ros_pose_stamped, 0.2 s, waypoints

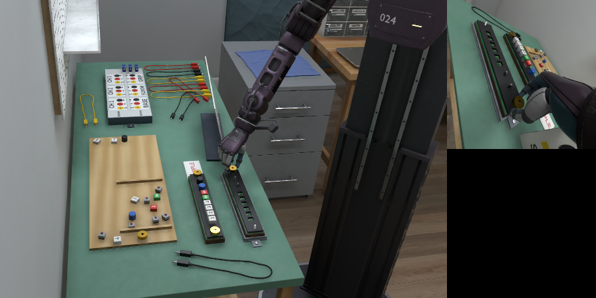R 149 -360 44, 0 0 -100, 99 -14 0, 16, tips 13 19 104, 13 59 106, 5 36 62, -8 34 56, -18 33 50. Base. Camera 1223 226 896, -73 -42 -54, -54 84 7
pose: {position: {x: 0.1490, y: -0.3603, z: 0.0442}, orientation: {x: 0.756, y: 0.654, z: 0.002, w: 0.001}}
gripper: {position: 0.0157}
thumb: {thumb_x: 0.0127, thumb_y: 0.0194, thumb_z: 0.1041}
index: {index_x: 0.0126, index_y: 0.0590, index_z: 0.1055}
middle: {middle_x: 0.0053, middle_y: 0.0363, middle_z: 0.0621}
ring: {ring_x: -0.0080, ring_y: 0.0339, ring_z: 0.0556}
little: {little_x: -0.0178, little_y: 0.0329, little_z: 0.0502}
base: {forward: 0.0000, left: 0.0000, turn_left: 0.000}

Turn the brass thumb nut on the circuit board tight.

pose: {position: {x: 0.1495, y: -0.3610, z: 0.0449}, orientation: {x: 0.781, y: 0.624, z: 0.003, w: 0.001}}
gripper: {position: 0.0107}
thumb: {thumb_x: 0.0127, thumb_y: 0.0224, thumb_z: 0.1041}
index: {index_x: 0.0126, index_y: 0.0530, index_z: 0.1055}
middle: {middle_x: 0.0052, middle_y: 0.0362, middle_z: 0.0619}
little: {little_x: -0.0173, little_y: 0.0330, little_z: 0.0498}
base: {forward: 0.0001, left: 0.0001, turn_left: 0.000}
